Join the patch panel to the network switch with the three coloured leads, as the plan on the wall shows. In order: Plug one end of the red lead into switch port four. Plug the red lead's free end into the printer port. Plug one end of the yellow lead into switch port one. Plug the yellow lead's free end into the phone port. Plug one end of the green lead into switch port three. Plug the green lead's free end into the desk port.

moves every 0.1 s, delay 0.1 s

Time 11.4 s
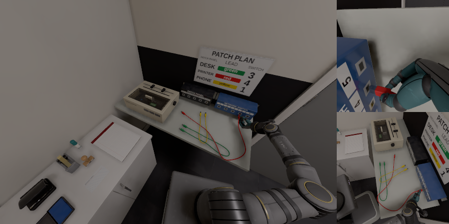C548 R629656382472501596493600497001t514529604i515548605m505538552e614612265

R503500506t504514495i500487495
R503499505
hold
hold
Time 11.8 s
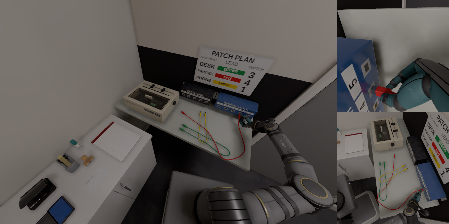C548 R630656383472501596492600497001t514529604i513548605m505538552e613613268

hold
R501500503t505517493i503483493m500500501
R501500504t506528485i506472485
R502500505t507535478i508465477
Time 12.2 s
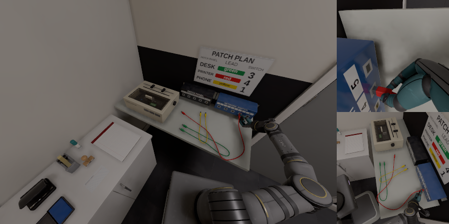C548 R630656384472501596493600497001t514530604i513548605m505538553e613613268

R502500506t507535478
R503499506i509465477
R503499506t508534479
R503499507i509464476
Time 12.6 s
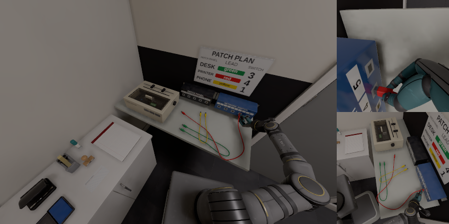C548 R631656385472501596492600497000t512531603i513549605m505538553e613613269

R503500507
R503500508
R504499508
R504499508
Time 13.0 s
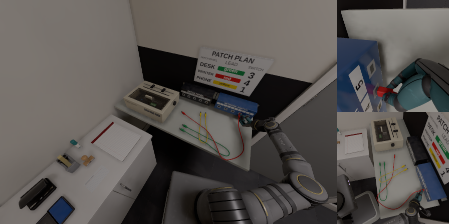C548 R631656386472501596492600497000t512531603i513549605m505538553e613613271

R503499508
R503499507
R503499508
R504499509
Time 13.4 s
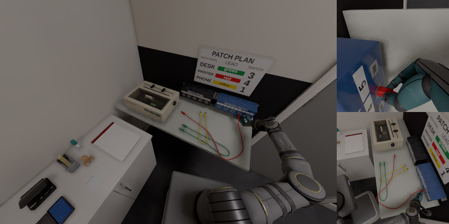C548 R632655386472501596492600496000t512531603i513549605m505538553e613613272

Rt506533480i509463475m500500499
R504500509
R503500509501501500500
hold
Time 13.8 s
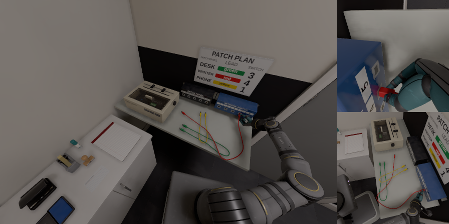C548 R632655387472501596492600496000t509532602i513549605m505538552e613614273

hold
R500500504
R498500502
R497501500
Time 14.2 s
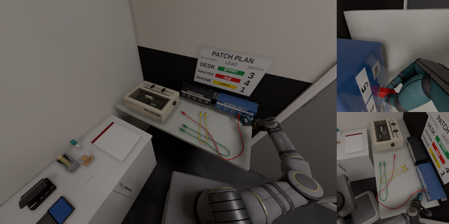C548 R632655387472501596492600497000t508532602i513549605m505538552e613614273

R497501499t506525487i506470483
Rt501510497i502489496
R499500501t499500500i500501500
Rt499500500i499502500
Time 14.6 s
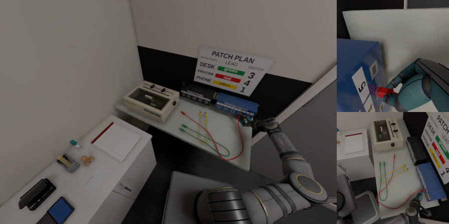C548 R631656386473501596492600497001t509530603i514549606m505538552e613614270

Rt499500499i499502500
Rt499499499i499502500
Rt500495500i500505500m500500501
Rt502494501m500498503
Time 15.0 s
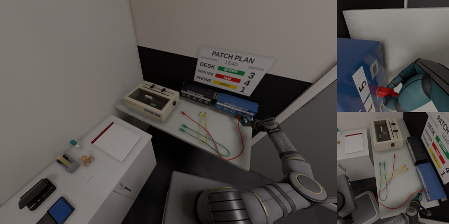C548 R631656386473501596492600497004t509528603i513552606m505538552e613614270

Rt503495501m500500505
R500500500t503498501i500501500m500499507
R500500499
R501500496500499500500m500501503
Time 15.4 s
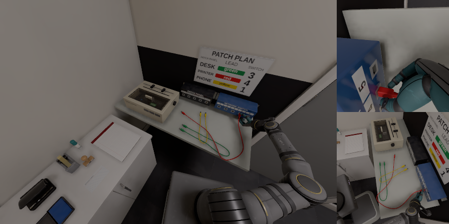C548 R631656386473501596492600497011t511523604i513556606m505536558e613614270

R502499491499498499500t501500500m500500502
R503498483498496496500m500500502
R501495474497494492500
R496490465495490487500
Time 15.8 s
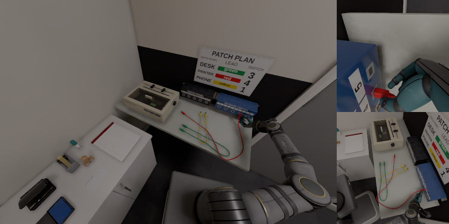C549 R632656382470503595495600496010t512523604i513556606m506536561e613613268

R488484460494486483500m500500501
R480481460493482479500
R472482465493480477500
R462488480494479475500
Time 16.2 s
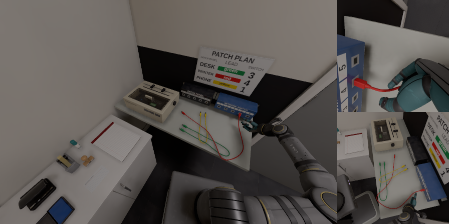C548 R627651368457517589517598490010t512523604i513556606m506536562e614605258

R453494498495479474500
R446500514497479474500
R441503523499480474500
R439505527501480475500
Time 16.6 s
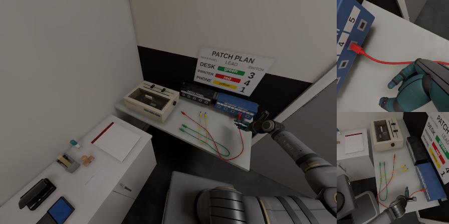C548 R611650367445537575549587494010t512523604i513556606m506536562e611592256

R438505528502480475500e478463541
R438505529503480475500e472463545
R438505528504480475500e465464547
R438506528506480475500e461469547
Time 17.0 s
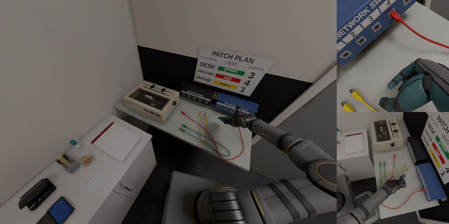C548 R589652376442553562573568511010t512523604i513556606m506536562e604580269

R438506527508480475500e461477545
R438506527510480476500e468490542
R438506527511480477500e479504538
R439506527512481478500e488516536
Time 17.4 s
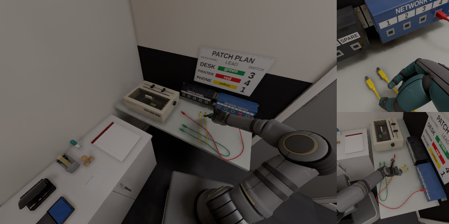C549 R567655385445564554583542536010t512523604i513556606m506536562e591571284

R440507527514481478500e491524536
R447510524514482480500e493528534
R455514521513483483500
R470515515510487487500
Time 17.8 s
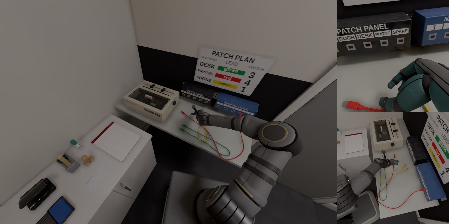C549 R547658393450569552580513559010t512523604i513556606m506536562e587578297

R482513510507492492500
R493507505504496496500
hold
hold
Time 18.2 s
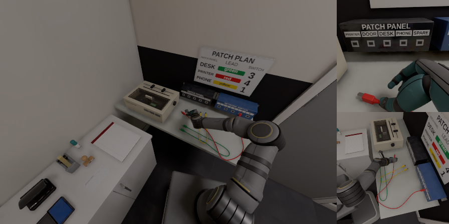C549 R541662397452570553574501567010t512523604i513556606m506536562e585585304

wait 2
R498502502
R495504505500499500500
R491508511
R488511515
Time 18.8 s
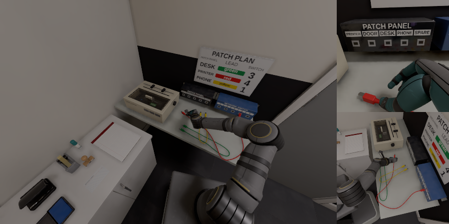C549 R540663397451570553574500567010t512523604i513556606m506536562e585586304

R488513515500499500500
R490514512
R494513508
R495512505t500502500i500496499
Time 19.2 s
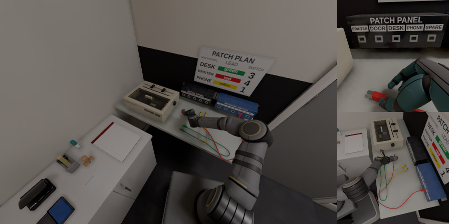C549 R536667402451570552573500568010t512523604i513556606m506536562e582591309

R498509503t500504500i500493499
R499507501i500494500
Rt500503500i500496500
Rt500503500i500496500
